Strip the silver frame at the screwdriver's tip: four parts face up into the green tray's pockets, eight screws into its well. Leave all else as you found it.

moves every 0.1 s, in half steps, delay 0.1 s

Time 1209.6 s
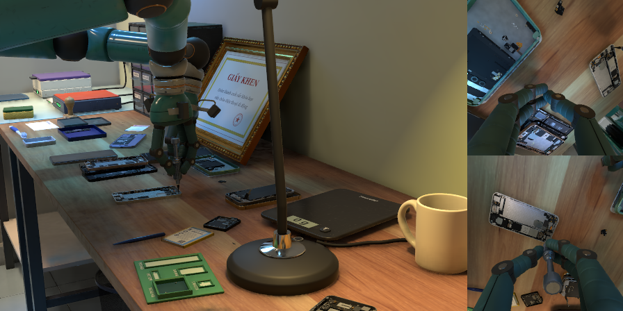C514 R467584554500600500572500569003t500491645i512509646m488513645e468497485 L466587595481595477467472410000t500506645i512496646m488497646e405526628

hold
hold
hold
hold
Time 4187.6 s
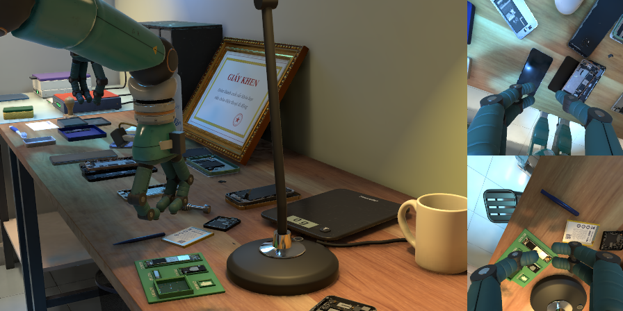C514 R469582482500600500541500591017t500482630i512517631m488517631e439500418 L414558630500600500573500432032t500525645i512476646m488476647e349509666

R498500539500462502500
R499500541500462500500
R499502541500464500500
R498502539500464500500
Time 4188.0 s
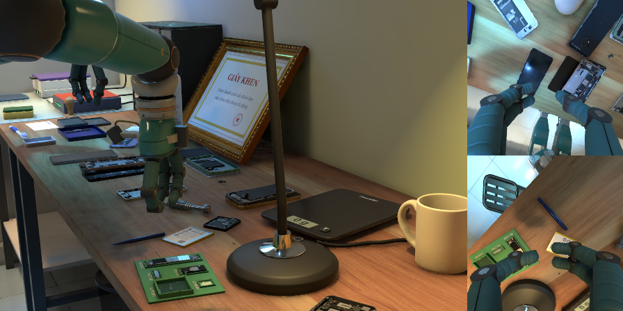C514 R468582491500600500514500599017t500482630i512517631m488517631e445507422 L414558630500600500573500432032t500525645i512476646m488476647e349509666

R498500539500462500500
R499500541500462500500
R499500541500464500500
R496502539500464500500e525520528
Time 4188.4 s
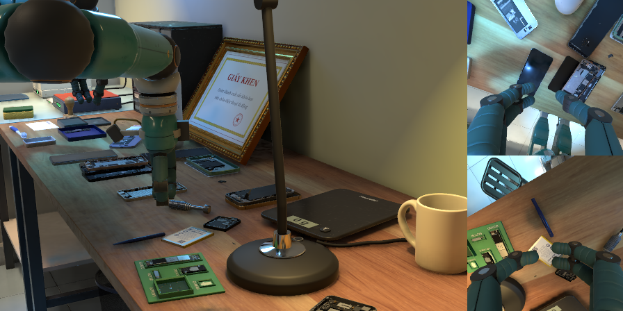C514 R468582499500600500486500599017t500482630i512517631m488517631e451514428 L414558630500600500573500432032t500525645i512476646m488476647e349509666

R496502539500462500500
R499502541500462500500
R497504543500466500500
R498502549500472500500
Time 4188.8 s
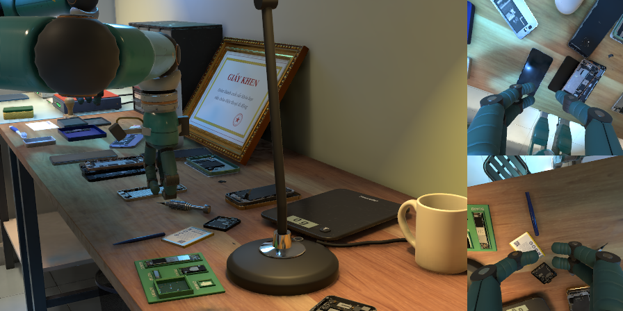C514 R468583507500600500463500593017t500482630i512517631m488517631e455517433 L414558630500600500573500432032t500525645i512476646m488476647e349509666

R498502559500484500500
R497504569
R496506574
R496506574
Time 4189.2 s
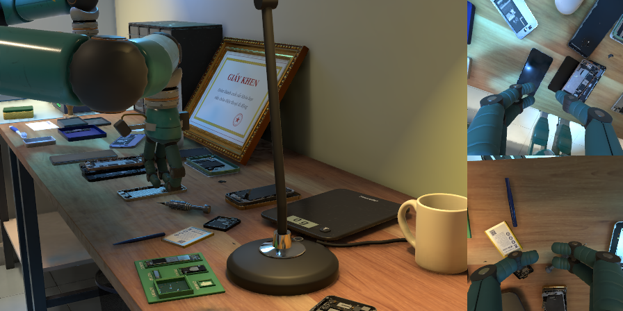C514 R467583520500600500454500589017t500482630i512517631m488517631e461523444 L414558630500600500573500432032t500525645i512476646m488476647e349509666

R496508574
R496508574500500500500
R496508574
R496508574e514510575
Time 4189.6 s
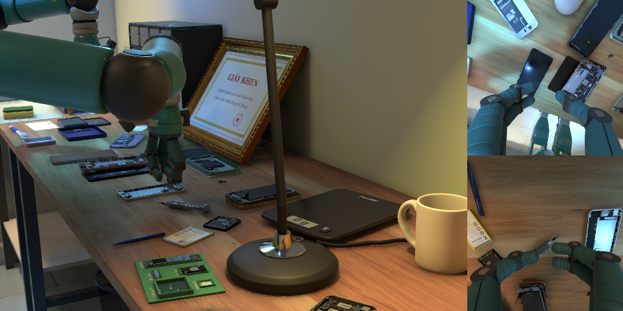C514 R466585538500600500454500589017t500482630i512517631m488517631e467531464 L414558630500600500573500432032t500525645i512476646m488476647e349509666

R496506574
R498506573
R498506571
R497508569
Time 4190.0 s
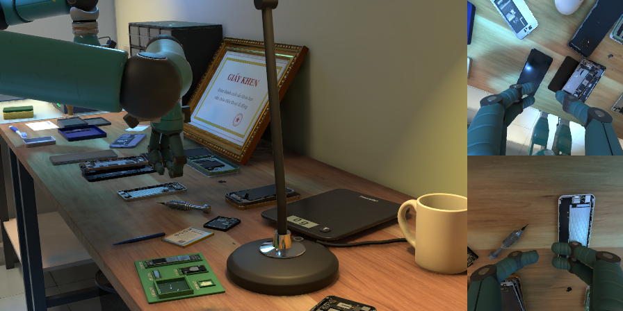C514 R466587554500600500454500589017t500482630i512517631m488517631e469532480 L414558630500600500573500432032t500525645i512476646m488476647e349509666

R496506563
R496504551
R499504529
hold
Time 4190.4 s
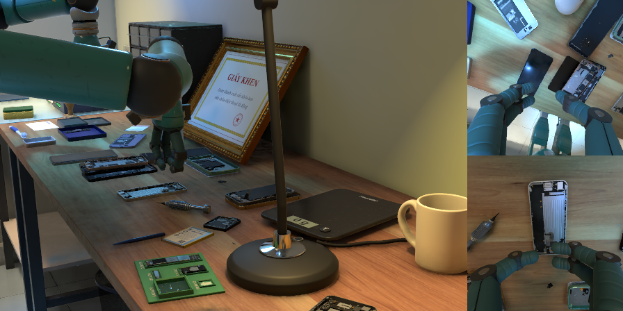C514 R465588564500600500454500589017t500482630i512517631m488517631e468534489 L414558630500600500573500432032t500525645i512476646m488476647e349509666

hold
hold
R489516496
R480530491500502500500
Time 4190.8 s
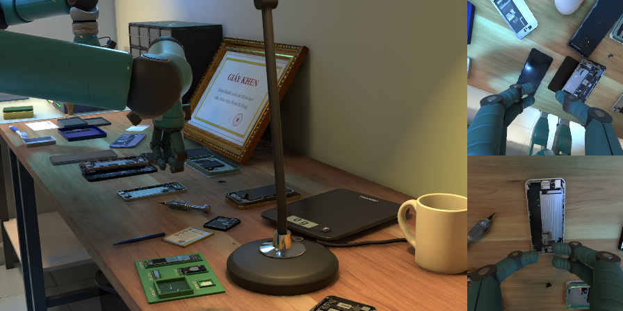C514 R465588565500600500454500589017t500482630i512517631m488517631e468534490 L414558630500600500573500432032t500525645i512476646m488476647e349509666

R480534491
R489530496
R494526499
R498522498
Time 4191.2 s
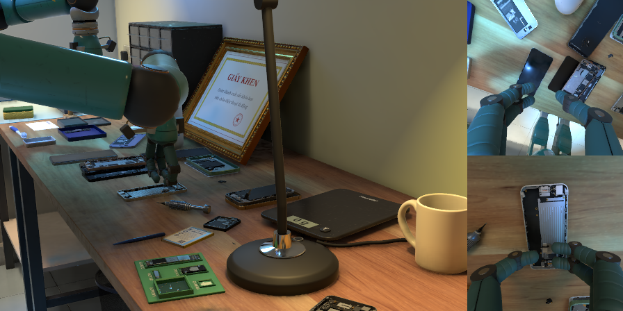C514 R461596563500600500455500589017t500482630i512517631m488517631e467538489 L414558630500600500573500432032t500525645i512476646m488476647e349509666

R500512498
hold
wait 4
R500502500
R500504500
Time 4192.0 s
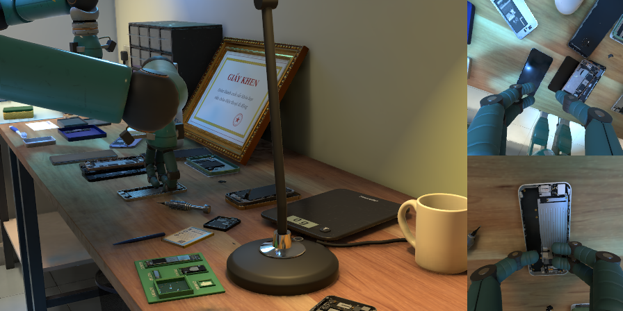C514 R461597563500600500455500589017t500482630i512517631m488517631e466539488 L414558630500600500573500432032t500525645i512476646m488476647e349509666

R500504500
R500504500
Rt500499500
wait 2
R500502500
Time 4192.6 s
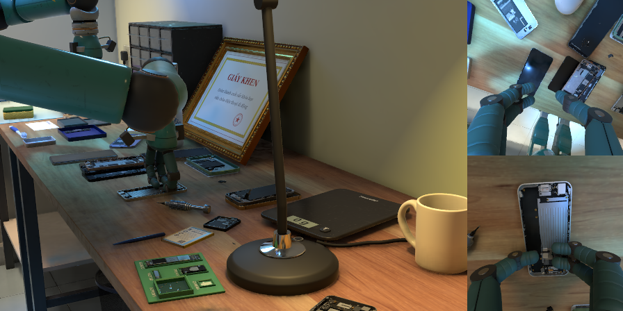C514 R461598563500600500455500589017t500482629i512517631m488517631e466539489 L414558630500600500573500432032t500525645i512476646m488476647e349509666

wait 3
Rt500504501i500495500m500495500
hold
Rt500504501i500495500m500495500
Rt500504500i500495500m500495500
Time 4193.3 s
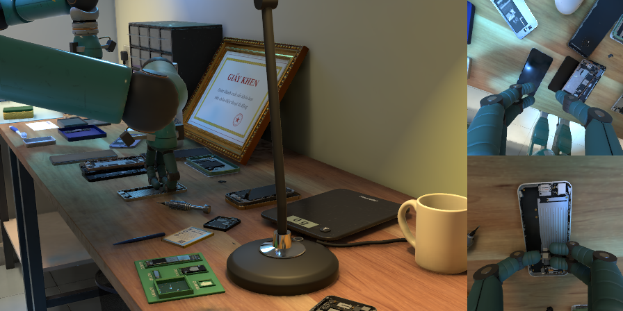C514 R461598563500600500455500589009t500486629i512512631m488512631e466539489 L414558630500600500573500432032t500525645i512476646m488476647e349509666

Ri500495500m500495500
Rt500503500i500495500m500495500
Rt500503500i500495500m500495500
Rt500500499i500499499m500499499
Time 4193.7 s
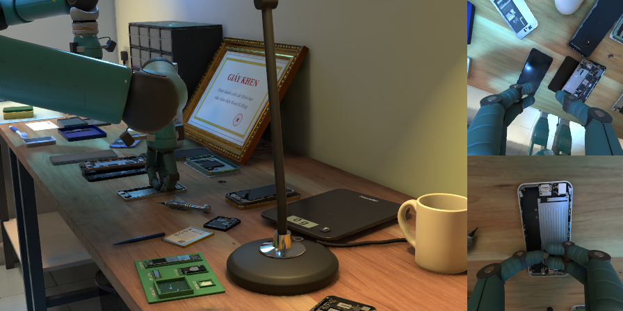C514 R461598563500600500455500589003t500488630i512508631m488508632e466539489 L414558630500600500573500432032t500525645i512476646m488476647e349509666

R500502500t500502498i500499498m500498498
Rt500503497m500497497
R500502500t500504498i500498499m500496498
hold
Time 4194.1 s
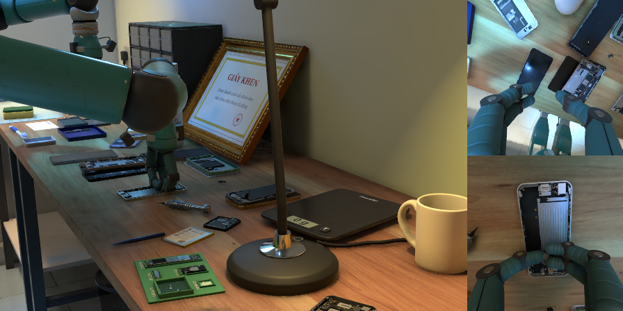C514 R461598563500600500455500589003t500489629i512508630m488509631e466539488 L414558630500600500573500432032t500525645i512476646m488476647e349509666

R500502500
hold
R500504500
hold
R500502500
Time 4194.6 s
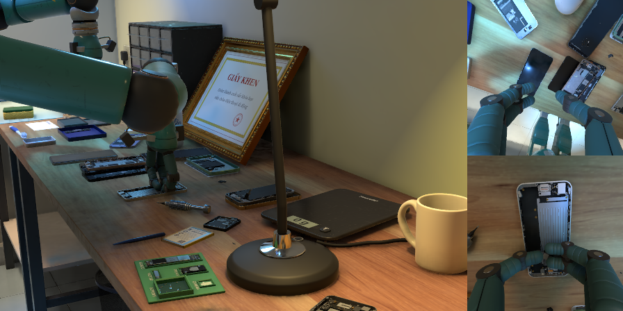C514 R461598563500600500455500589003t500489629i512507631m488509631e466539489 L414558630500600500573500432032t500525645i512476646m488476647e349509666

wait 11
R500498500
R500496500
R500492500
R500488500
R500484500
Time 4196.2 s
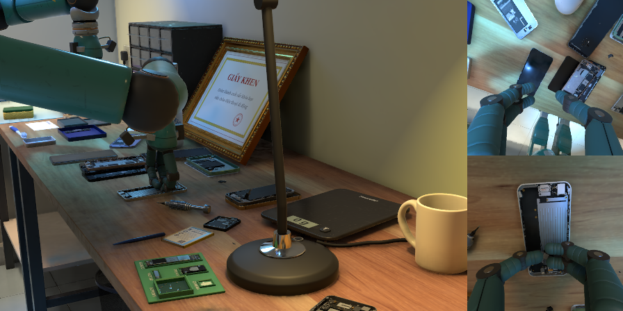C514 R461597563500600500455500589002t500489629i512507631m488509631e467539488 L414558630500600500573500432032t500525645i512476646m488476647e349509666

R500482500
R500480500
R500482500i500498500m500495497
R500482500
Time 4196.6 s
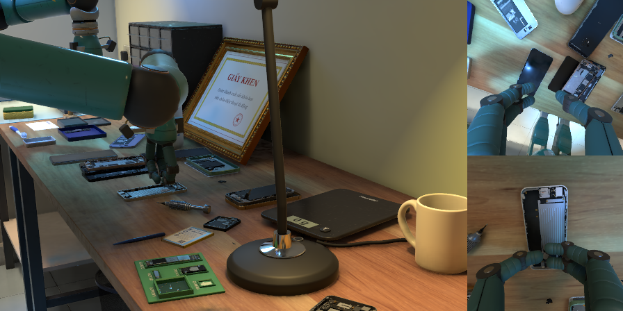C514 R461593563500600500455500589002t500489629i512507631m488509631e467537489 L414558630500600500573500432032t500525645i512476646m488476647e349509666

R500482500
hold
R500496500
hold
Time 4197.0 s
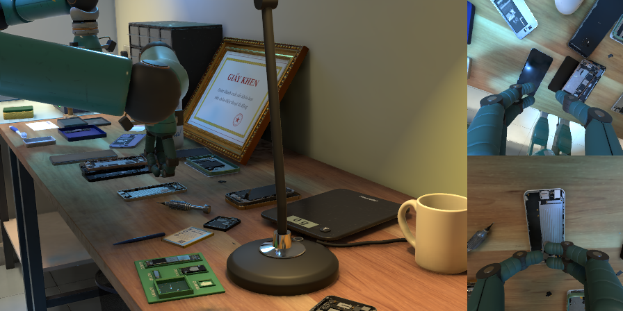C514 R461590563500600500455500589002t500489629i512507631m488509631e467536489 L414558630500600500573500432032t500525645i512476646m488476647e349509666

hold
R504486485
R507472468
R513478441500498500500
R517494420
